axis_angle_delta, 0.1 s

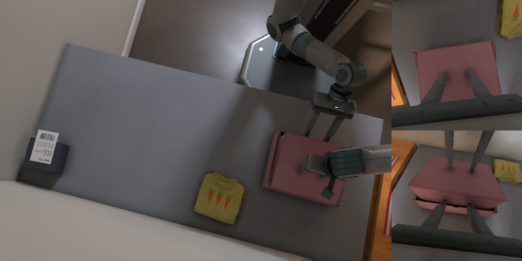R 503 8 102, 64 1 -77, 1 -100 0, 60. L 630 12 129, 3 0 -100, 0 -100 0, 60. Base. Camera 797 -349 1245, -18 -5 -98, -27 96 0

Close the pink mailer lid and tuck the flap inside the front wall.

right position: 0.1 0.0 -0.1; rotation: 0.12 -0.18 0.98 0.1
left position: 0.0 0.0 -0.2; rotation: 0.84 0.50 -0.22 0.2; gripper: 6.0
base: 0.0 0.0 0.0
